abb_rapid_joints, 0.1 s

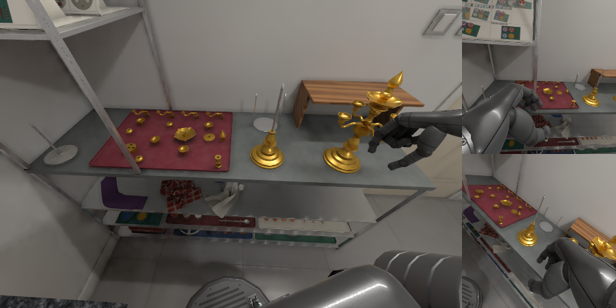R joints 112 122 -73 128 110 -85 15, 219 -430 292, 1 26 -97, 100 0 1, 22, tips 15 22 125, 15 73 126, 6 44 74, -10 40 66, -21 39 60. L joints 80 113 -57 125 140 -51 13, 301 319 365, 8 -70 -71, -98 10 -20, 40, tips 15 -20 124, 21 -74 125, 4 -74 125, -12 -75 122, -27 -77 109. Torso joints 323. Base. Head -18 45. Camera 75 -25 566, 66 -22 -72, -31 -95 1
T_ROB_R: MoveAbsJ [111.6,121.9,-72.8,127.6,110.4,-84.6,15.2], vmax, fine, tool0;
T_ROB_R: g_MoveTo 21.7;
T_ROB_R: Set_thumb [15.3,21.5,124.6];
T_ROB_R: Set_index [15.0,72.6,125.6];
T_ROB_R: Set_middle [6.5,43.8,74.4];
T_ROB_R: Set_ring [-9.9,40.1,66.2];
T_ROB_R: Set_little [-21.5,39.0,59.5];
T_ROB_L: MoveAbsJ [80.5,113.4,-57.4,124.6,140.2,-51.0,12.7], vmax, fine, tool0;
T_ROB_L: g_MoveTo 39.5;
T_ROB_L: Set_thumb [15.2,-19.7,124.0];
T_ROB_L: Set_index [21.0,-74.3,125.1];
T_ROB_L: Set_middle [4.1,-74.2,125.0];
T_ROB_L: Set_ring [-12.4,-74.9,121.6];
T_ROB_L: Set_little [-27.5,-76.7,108.9];
Set_torso [322.8];
Set_base [0.0,0.0,0.0];
Set_head [-17.9,44.9];

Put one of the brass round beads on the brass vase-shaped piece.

T_ROB_R: MoveAbsJ [111.5,121.8,-72.7,127.6,110.4,-84.6,15.2], vmax, fine, tool0;
T_ROB_R: g_MoveTo 21.5;
T_ROB_R: Set_thumb [15.1,21.1,124.6];
T_ROB_R: Set_index [14.9,72.6,125.5];
T_ROB_R: Set_middle [6.4,44.0,74.5];
T_ROB_R: Set_ring [-10.0,40.3,65.7];
T_ROB_R: Set_little [-21.3,39.0,59.0];
T_ROB_L: g_MoveTo 39.6;
T_ROB_L: Set_thumb [15.3,-19.5,124.1];
T_ROB_L: Set_index [21.0,-74.4,125.1];
T_ROB_L: Set_middle [4.1,-74.3,125.1];
T_ROB_L: Set_ring [-12.4,-74.6,121.6];
T_ROB_L: Set_little [-27.4,-77.3,108.9];
Set_base [0.0,0.0,0.4];
